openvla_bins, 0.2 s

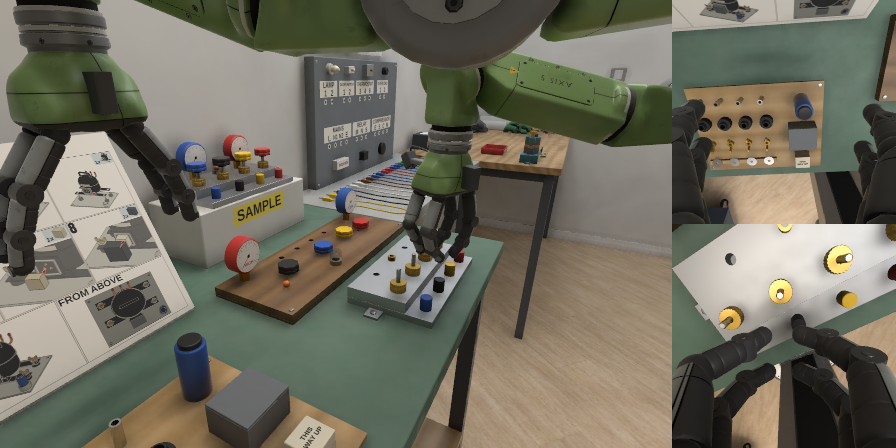R 157 36 598, -1 93 36, 84 -19 51, 16, tips 18 -17 146, 18 15 146, -18 15 146, -18 -15 146. L -213 2 363, 0 94 35, 59 -29 76, 126, tips 18 74 147, 18 -74 147, -18 -74 147, -18 74 147. Base. Camera 323, 0 -94 -35

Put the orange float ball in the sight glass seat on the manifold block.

95 129 128 127 162 141 40 128 128 128 128 128 128 128 128 128 128 128 128 128 128 128 128 128 128 255 128 128 128 128 128 128 128 128 128 128 128 128 128 128 128
